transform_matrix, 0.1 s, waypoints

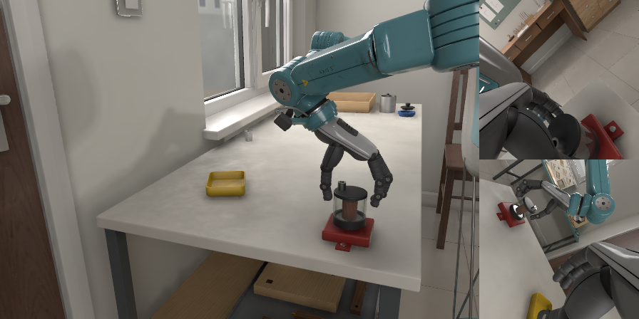R 528 -155 156, 41 8 -91, 28 94 21, 44, tips 15 17 124, 21 77 125, 4 77 125. L 471 126 75, 0 -1 -100, 94 -34 0, 63, tips 15 -8 125, 22 -86 126, 4 -86 125. Base. Camera 659 758 350, 1 -95 -30, -100 1 -4
right matrix: -0.866 0.280 0.415 0.528 0.342 0.936 0.082 -0.155 -0.365 0.212 -0.906 0.156; gripper: 0.044; thumb: 0.015 0.017 0.124; index: 0.021 0.077 0.125; middle: 0.004 0.077 0.125
left matrix: 0.338 0.941 -0.001 0.471 0.941 -0.338 -0.010 0.126 -0.010 0.003 -1.000 0.075; gripper: 0.063; thumb: 0.015 -0.008 0.125; index: 0.022 -0.086 0.126; middle: 0.004 -0.086 0.125
base: 0.000 0.000 0.000

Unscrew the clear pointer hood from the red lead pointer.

right matrix: -0.868 0.278 0.411 0.528 0.341 0.936 0.085 -0.155 -0.361 0.214 -0.908 0.157; middle: 0.004 0.076 0.125
left matrix: 0.499 0.867 0.006 0.472 0.867 -0.499 -0.004 0.127 -0.001 0.007 -1.000 0.075; gripper: 0.064; thumb: 0.015 -0.007 0.125
